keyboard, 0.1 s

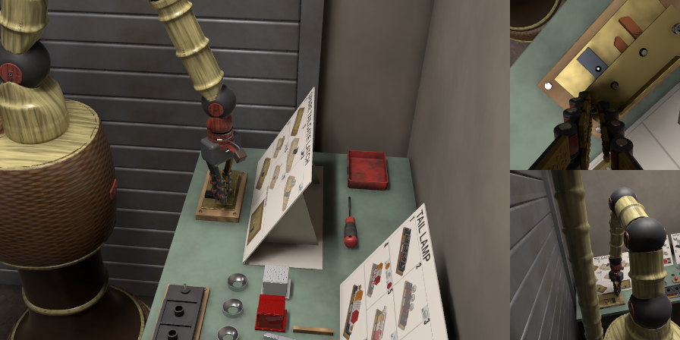R -84 1014 1266, 1 100 0, 76 0 65, 8. Base. Camera 1078, 0 59 80, 100 0 0

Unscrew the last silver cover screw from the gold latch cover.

> q2 z8
